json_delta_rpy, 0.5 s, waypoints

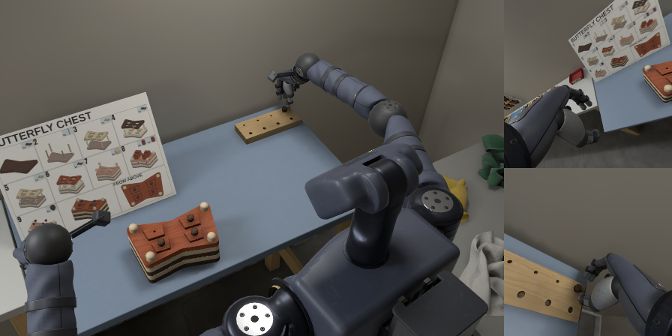R 772 -404 71, 0 0 -100, 97 -26 0, 31, tips 15 24 125, 24 70 126, 6 70 125, -10 40 66, -21 39 60. L 420 450 252, 0 0 -100, -100 -10 0, 50, tips 15 -14 124, 23 -79 126, 6 -80 125, -10 -41 66, -21 -39 59. Base. Camera -297 500 1147, 57 -42 -71, -58 -81 1

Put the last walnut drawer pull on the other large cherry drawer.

{"right": {"position": {"x": -0.6, "y": 0.5, "z": -29.6}, "rotation": {"roll": -0.1, "pitch": -0.1, "yaw": 0.0}, "thumb": {"thumb_x": 0.2, "thumb_y": -0.3, "thumb_z": -0.1}, "index": {"index_x": 0.0, "index_y": -0.1, "index_z": 0.0}, "middle": {"middle_x": 0.8, "middle_y": 0.7, "middle_z": 0.8}, "ring": {"ring_x": 0.0, "ring_y": 0.0, "ring_z": 0.2}, "little": {"little_x": 0.0, "little_y": 0.1, "little_z": -0.6}}, "left": {"position": {"x": -0.1, "y": 0.3, "z": -0.3}, "rotation": {"roll": 0.0, "pitch": 0.0, "yaw": -0.1}, "thumb": {"thumb_x": -0.1, "thumb_y": -0.3, "thumb_z": 0.0}, "index": {"index_x": 0.0, "index_y": -0.2, "index_z": 0.0}, "middle": {"middle_x": 0.0, "middle_y": -0.1, "middle_z": 0.0}, "ring": {"ring_x": 0.0, "ring_y": 0.0, "ring_z": -0.1}, "little": {"little_x": 0.3, "little_y": -0.2, "little_z": 0.0}}}
